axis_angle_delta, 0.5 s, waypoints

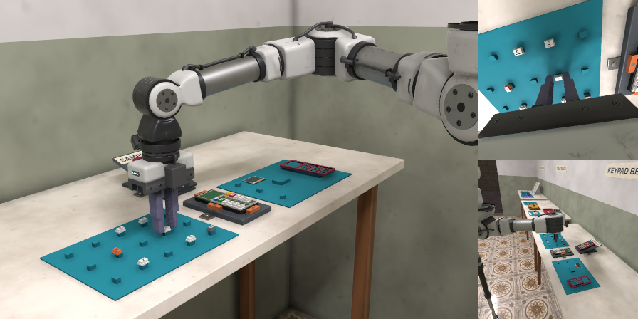R 699 198 27, 0 0 -100, 0 -100 0, 20. Base. Camera 75 740 386, 61 -74 -29, -77 -64 -1

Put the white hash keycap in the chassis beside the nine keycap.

position: 0.0 -0.1 0.0; gripper: 1.0
